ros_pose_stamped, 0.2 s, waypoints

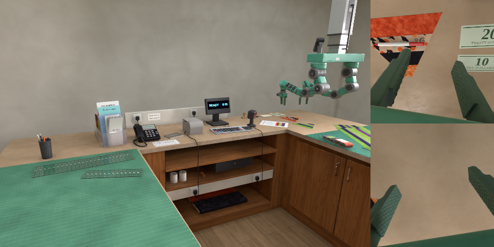R 453 -145 143, 0 0 -100, 0 -100 0, 104. L 441 195 158, -5 -7 -100, 96 -29 -3, 61. Base. Camera -1768 2386 688, 89 -37 -26, -39 -92 0
right_pose: {position: {x: 0.4534, y: -0.1448, z: 0.1434}, orientation: {x: 1.000, y: 0.000, z: 0.000, w: 0.000}}
right_gripper: {position: 0.1040}
left_pose: {position: {x: 0.4414, y: 0.1953, z: 0.1580}, orientation: {x: 0.802, y: 0.596, z: -0.040, w: 0.013}}
left_gripper: {position: 0.0613}
base: {forward: 0.0000, left: 0.0000, turn_left: 0.000}

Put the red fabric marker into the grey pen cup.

right_pose: {position: {x: 0.4537, y: -0.1447, z: 0.1435}, orientation: {x: 1.000, y: 0.000, z: 0.000, w: 0.000}}
left_pose: {position: {x: 0.4470, y: 0.1855, z: 0.1535}, orientation: {x: 0.891, y: 0.450, z: -0.065, w: 0.011}}
left_gripper: {position: 0.0589}
